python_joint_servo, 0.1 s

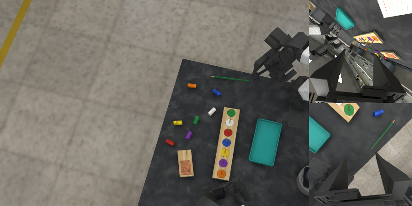R joints -35 -45 138 74 79 95, 216 -317 112, 29 3 -96, 75 -63 21, 75. L joints 17 -12 132 31 35 -25, 271 98 110, 2 -87 -50, 85 28 -45, 75. Camera 341 571 1801, 13 -40 -91, -98 -17 -7
right.servo_j([-0.607, -0.789, 2.415, 1.287, 1.381, 1.661])
right.gripper.move(0.075)
left.servo_j([0.304, -0.212, 2.307, 0.541, 0.606, -0.429])
left.gripper.move(0.075)

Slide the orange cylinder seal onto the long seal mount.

right.gripper.move(0.071)
